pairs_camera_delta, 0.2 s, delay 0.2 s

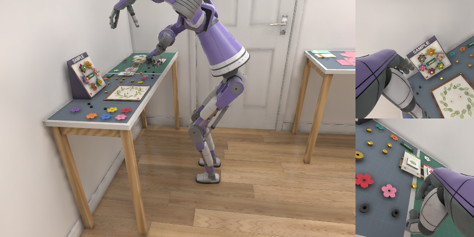R -174 -347 1699, 1 87 49, -94 -17 31, 13, tips 18 27 106, 17 67 108, 7 43 74, -10 40 66. L -256 -459 1214, 5 88 48, 99 3 -17, 96, tips 15 12 123, 21 -106 124, 4 -106 125, -13 -107 122. Base. Camera 1346, -5 -88 -48

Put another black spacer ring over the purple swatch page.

R: position x=+6 y=+28 z=+3 rotation rx=+0.1 ry=+3.4 rz=+1.9 thumb thumb_x=+0 thumb_y=+0 thumb_z=+1 index index_x=+0 index_y=+0 index_z=+0 middle middle_x=+0 middle_y=+0 middle_z=+0 ring ring_x=+0 ring_y=+0 ring_z=-1 | L: position x=+0 y=+0 z=+0 rotation rx=+0.1 ry=+0.0 rz=+0.0 | base forward=+0 left=+0 turn_left=+0.0
